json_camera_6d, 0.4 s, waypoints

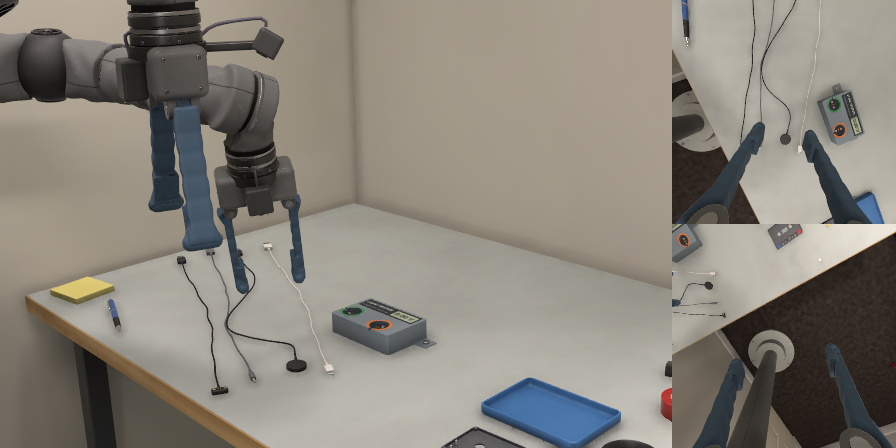R -144 -7 870, 4 95 30, 39 26 -88, 124. L -90 68 1249, 9 86 50, 98 -18 12, 60. Camera 557, -4 -95 -30
{"right": {"position": [-0.144, -0.007, 0.870], "rotation": [0.919, -0.151, 0.364, 0.392, 0.259, -0.883], "gripper": 0.124}, "left": {"position": [-0.090, 0.068, 1.249], "rotation": [-0.189, -0.473, 0.860, 0.977, -0.175, 0.119], "gripper": 0.060}}

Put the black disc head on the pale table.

{"done": true}
